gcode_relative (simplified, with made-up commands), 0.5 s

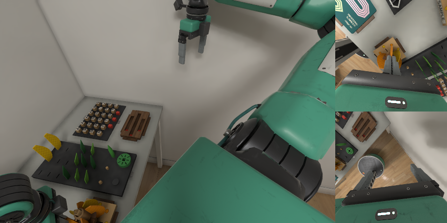R 410 -527 402, 0 0 -100, 0 -100 0, 110. L 374 80 139, 0 1 -100, 97 -24 0, 2. Base. Camera 109 -62 654, 47 -52 -71, -74 -67 0

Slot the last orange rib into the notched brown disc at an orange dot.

T2 G91 G1 X-1.6 Y-7.1 Z-1.7 A0.0 B0.0 C0.0 S0.0
